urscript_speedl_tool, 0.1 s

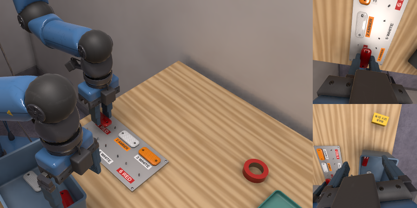R -127 594 384, 6 100 -3, -56 1 -83, 94. L -115 685 660, 0 100 0, -70 0 -71, 27. Camera 743, 3 69 72, 100 -5 0

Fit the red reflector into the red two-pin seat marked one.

speedl(in_tool([0.000, 0.000, 0.000, 0.00, 0.00, 0.00]), a=5) # right
rq_move(0) # right
speedl(in_tool([0.000, -0.067, 0.067, 0.00, 0.00, 0.00]), a=5) # left
rq_move(209) # left
